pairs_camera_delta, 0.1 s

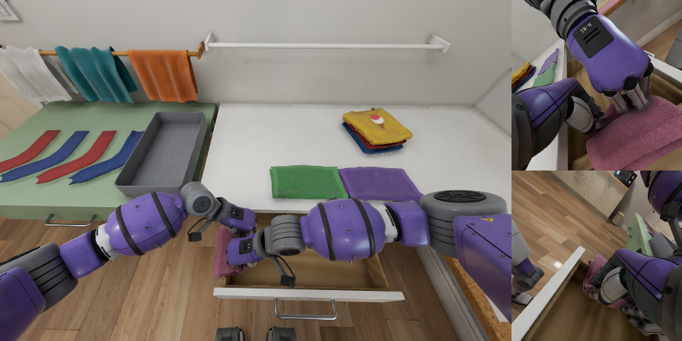R -37 269 539, 0 62 78, -100 0 0, 3, tips 15 35 124, 21 53 126, 7 53 126, -13 48 122. L -38 201 591, 0 62 78, -100 -1 0, 2, tips 17 -35 124, 22 -52 126, 9 -52 126, -13 -47 122. Base. Head 0 52. Camera 1356, 0 -62 -78

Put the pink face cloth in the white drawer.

R: position x=+15 y=+9 z=+10 rotation rx=-0.1 ry=+0.1 rz=-0.1 grip=-3 thumb thumb_x=+5 thumb_y=+40 thumb_z=-20 index index_x=-2 index_y=-25 index_z=-12 middle middle_x=-2 middle_y=-13 middle_z=-7 ring ring_x=+0 ring_y=-2 ring_z=-1 | L: position x=+15 y=+9 z=+10 rotation rx=+0.1 ry=+0.1 rz=+0.0 grip=-2 thumb thumb_x=+3 thumb_y=-40 thumb_z=-21 index index_x=-4 index_y=+26 index_z=-13 middle middle_x=-3 middle_y=+13 middle_z=-7 ring ring_x=+0 ring_y=-1 ring_z=+0 | base forward=+0 left=+0 turn_left=+0.0 | head pan=+0.0 tilt=+0.1
